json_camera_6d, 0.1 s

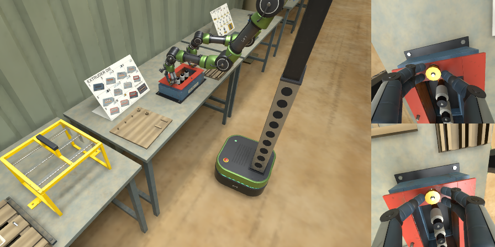R 55 -479 1784, 7 77 64, 80 34 -50, 30, tips 0 -24 145, 12 23 146, -12 23 147. L -108 -304 1596, 6 78 63, -63 -46 63, 30, tips 0 24 145, 12 -23 147, -12 -23 146. Base. Camera 1846, 1 -73 -68
{"right": {"position": [0.055, -0.479, 1.784], "rotation": [0.597, -0.547, 0.587, 0.799, 0.339, -0.497], "gripper": 0.030, "thumb": [0.000, -0.024, 0.145], "index": [0.012, 0.023, 0.146], "middle": [-0.012, 0.023, 0.147]}, "left": {"position": [-0.108, -0.304, 1.596], "rotation": [-0.778, 0.430, -0.457, -0.625, -0.463, 0.629], "gripper": 0.030, "thumb": [0.000, 0.024, 0.145], "index": [0.012, -0.023, 0.147], "middle": [-0.012, -0.023, 0.146]}, "base": [0.000, 0.000, 0.000]}

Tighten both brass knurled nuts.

{"right": {"position": [0.055, -0.480, 1.785], "rotation": [0.406, -0.620, 0.671, 0.911, 0.216, -0.351], "gripper": 0.030, "thumb": [0.000, -0.023, 0.145], "index": [0.012, 0.023, 0.146], "middle": [-0.012, 0.023, 0.147]}, "left": {"position": [-0.108, -0.305, 1.597], "rotation": [-0.625, 0.527, -0.576, -0.778, -0.366, 0.510], "gripper": 0.030, "thumb": [0.000, 0.024, 0.145], "index": [0.012, -0.023, 0.147], "middle": [-0.012, -0.022, 0.146]}, "base": [0.000, 0.000, 0.000]}
